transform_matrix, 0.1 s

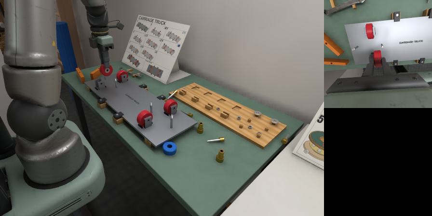R 346 319 115, 0 0 -100, 2 -100 0, 21. Base. Camera 27 -465 423, 53 65 -55, 78 -62 1
matrix: 1.000 0.020 0.003 0.346 0.020 -1.000 -0.003 0.319 0.003 0.004 -1.000 0.115; gripper: 0.021
base: 0.000 0.000 0.000

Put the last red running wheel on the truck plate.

matrix: 1.000 0.020 0.000 0.320 0.020 -1.000 -0.003 0.336 0.000 0.003 -1.000 0.112; gripper: 0.012
